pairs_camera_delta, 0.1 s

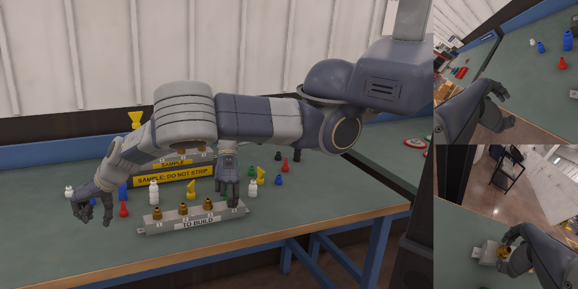R 48 174 1227, -2 92 38, 2 38 -92, 40, tips 15 19 124, 24 74 125, 6 74 125, -10 40 66, -22 39 60. L -301 187 965, -3 92 40, 93 17 -34, 38, tips 15 -20 124, 23 -74 125, 6 -73 125, -10 -40 66, -21 -39 60. Base. Camera 1555, 2 -92 -40

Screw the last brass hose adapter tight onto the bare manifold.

R: position x=+0 y=+0 z=+0 rotation rx=+0.0 ry=+0.3 rz=+0.1 grip=-4 thumb thumb_x=+0 thumb_y=+4 thumb_z=+0 index index_x=+0 index_y=-3 index_z=+0 middle middle_x=+0 middle_y=-3 middle_z=+0 ring ring_x=+0 ring_y=+0 ring_z=+0 little little_x=+0 little_y=+0 little_z=+0 | L: position x=+0 y=+0 z=+0 grip=+1 thumb thumb_x=+1 thumb_y=+0 thumb_z=+0 ring ring_x=+0 ring_y=+0 ring_z=-1 little little_x=+0 little_y=+0 little_z=+0 | base forward=+0 left=+0 turn_left=+0.0
